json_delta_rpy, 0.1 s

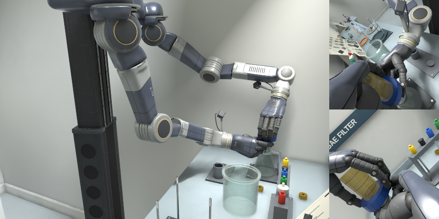R 538 102 143, 82 55 -18, 56 -83 0, 22, tips 15 22 125, 15 72 126, 6 45 65, -10 42 58, -22 41 52. L 540 105 177, 0 0 -100, 52 85 0, 66, tips 18 -7 124, 21 -88 125, 4 -88 125, -13 -81 121, -28 -84 109. Base. Camera 337 -881 555, -19 94 -28, 98 19 -4

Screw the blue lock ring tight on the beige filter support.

{"right": {"grip": 0.07, "thumb": {"thumb_x": 0.0, "thumb_y": 0.0, "thumb_z": 1.0}, "middle": {"middle_x": 0.0, "middle_y": -1.1, "middle_z": 0.7}, "little": {"little_x": 0.7, "little_y": 0.0, "little_z": 1.6}}, "left": {"grip": 0.75, "thumb": {"thumb_x": 0.5, "thumb_y": 1.1, "thumb_z": 0.1}, "index": {"index_x": 0.0, "index_y": -1.9, "index_z": 0.0}, "middle": {"middle_x": -0.5, "middle_y": -1.4, "middle_z": 0.0}, "ring": {"ring_x": 0.0, "ring_y": -1.2, "ring_z": 0.0}, "little": {"little_x": 0.0, "little_y": -1.4, "little_z": 0.0}}}
